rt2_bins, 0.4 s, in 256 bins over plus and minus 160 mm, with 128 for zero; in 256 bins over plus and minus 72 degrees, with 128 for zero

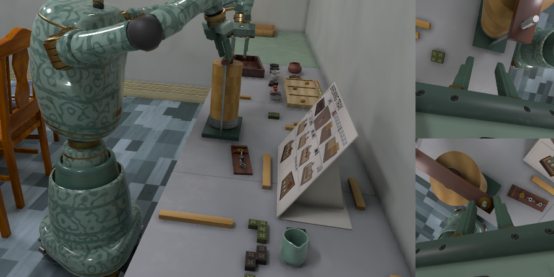R 566 -41 317, 27 27 -92, 71 -71 0, 30. L 600 186 266, 0 -38 -93, -100 0 1, 38. Base. Camera 674 -1311 618, -11 89 -44, 99 14 4

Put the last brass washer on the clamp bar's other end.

0 124 107 148 128 128 128 186 128 128 128 128 128 128 166 128 128 128
